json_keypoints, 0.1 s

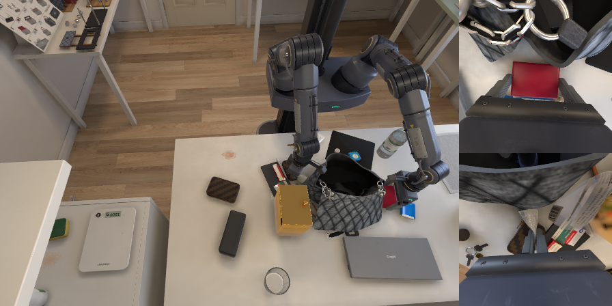R 488 -176 778, 0 0 -100, 81 -58 0, 4. L 599 190 774, -3 -14 -99, -98 20 0, 98. Base. Camera 962 -458 1746, -52 1 -85, 4 100 -1
{"right": {"points": [487.7, -175.8, 898.0, 478.2, -169.1, 777.9, 497.8, -183.2, 778.0]}, "left": {"points": [602.7, 207.4, 892.6, 541.8, 202.1, 773.8, 657.2, 178.7, 774.0]}, "base": [0.0, 0.0, 0.000]}

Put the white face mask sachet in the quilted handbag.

{"right": {"points": [488.6, -175.9, 906.1, 479.4, -169.4, 786.1, 498.5, -183.1, 786.2]}, "left": {"points": [602.7, 207.5, 892.6, 543.0, 201.9, 773.8, 656.1, 179.0, 774.0]}, "base": [0.0, 0.1, 0.000]}
